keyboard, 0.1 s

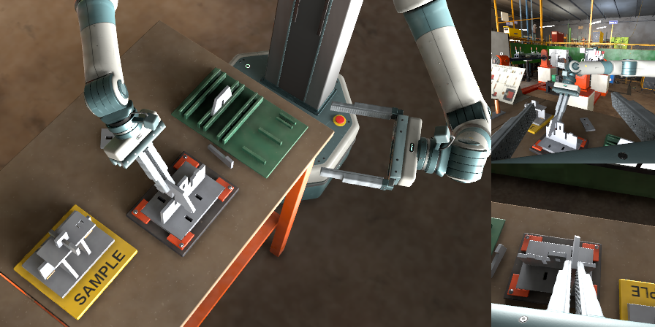R -75 1352 677, 45 83 -32, -59 0 -81, 8. L 255 1131 677, -98 7 19, 17 -19 97, 128. Camera 1477, 7 88 48, 100 -8 0

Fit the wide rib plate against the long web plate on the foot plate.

R> a1 f7 x8
